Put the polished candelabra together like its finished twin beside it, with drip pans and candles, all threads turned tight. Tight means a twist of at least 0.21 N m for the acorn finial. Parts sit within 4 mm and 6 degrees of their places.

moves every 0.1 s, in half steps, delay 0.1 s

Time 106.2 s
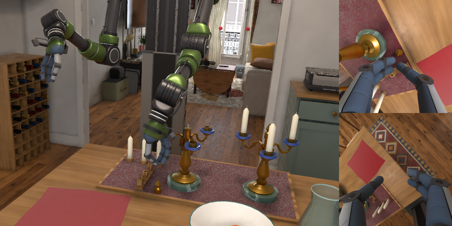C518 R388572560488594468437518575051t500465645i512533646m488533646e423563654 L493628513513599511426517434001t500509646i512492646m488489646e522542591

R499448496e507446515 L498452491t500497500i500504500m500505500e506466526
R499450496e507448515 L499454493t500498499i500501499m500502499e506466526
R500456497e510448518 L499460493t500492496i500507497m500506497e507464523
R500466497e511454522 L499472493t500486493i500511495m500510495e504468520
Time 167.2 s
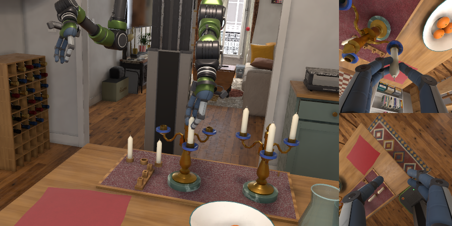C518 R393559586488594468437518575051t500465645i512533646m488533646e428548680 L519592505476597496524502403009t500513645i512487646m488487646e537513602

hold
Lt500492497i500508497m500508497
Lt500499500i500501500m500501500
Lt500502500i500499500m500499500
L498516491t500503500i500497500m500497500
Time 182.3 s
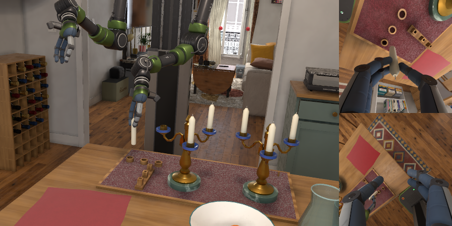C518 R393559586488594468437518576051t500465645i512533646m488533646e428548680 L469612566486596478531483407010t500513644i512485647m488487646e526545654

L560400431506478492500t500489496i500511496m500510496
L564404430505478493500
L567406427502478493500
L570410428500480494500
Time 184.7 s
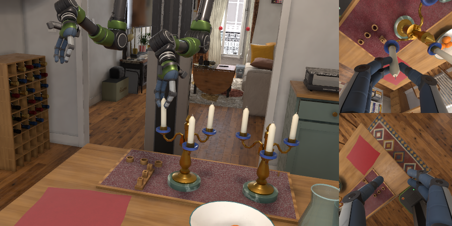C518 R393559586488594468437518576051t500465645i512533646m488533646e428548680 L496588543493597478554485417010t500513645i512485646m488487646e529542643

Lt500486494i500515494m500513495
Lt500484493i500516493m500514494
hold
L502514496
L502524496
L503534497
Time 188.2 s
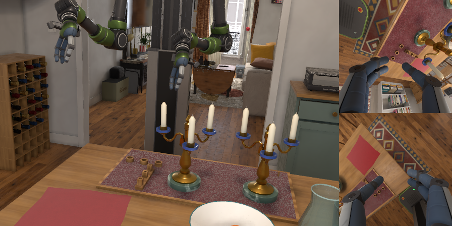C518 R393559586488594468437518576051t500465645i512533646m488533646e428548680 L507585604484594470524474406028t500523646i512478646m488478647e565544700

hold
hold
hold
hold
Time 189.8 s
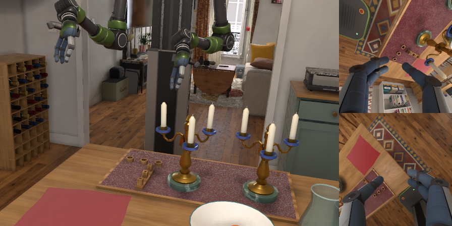C518 R393559586488594468437517576051t500465645i512533646m488533646e428548680 L507585605484594470523474406028t500523646i512478646m488478647e566544700

done
